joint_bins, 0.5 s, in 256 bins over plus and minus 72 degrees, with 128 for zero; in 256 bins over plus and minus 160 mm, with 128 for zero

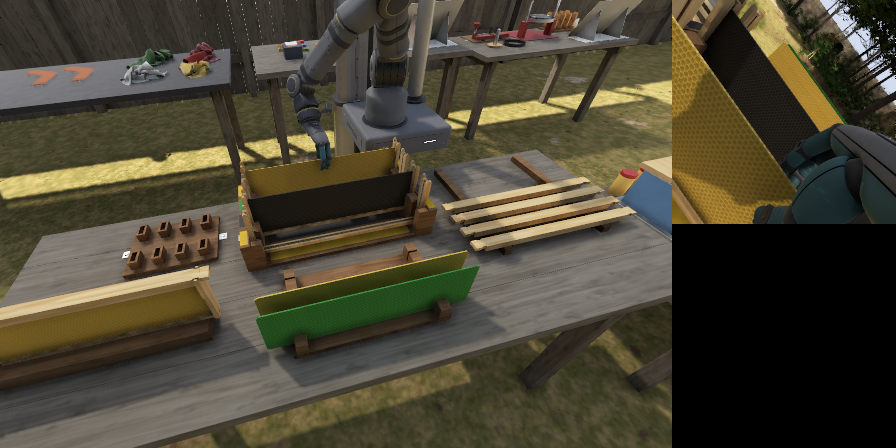R joints 15 35 -69 138 87 78 -153, 227 -250 137, 15 -4 -99, 98 15 14, 24, tips 13 22 105, 18 59 105, 3 58 106. Torso joints 577. Base. Camera 971 -385 613, -71 16 -69, 25 97 -3

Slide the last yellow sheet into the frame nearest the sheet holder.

113 120 112 126 119 127 142 78 128 128 128 128 128 128 128 128 128 128 128 128 128
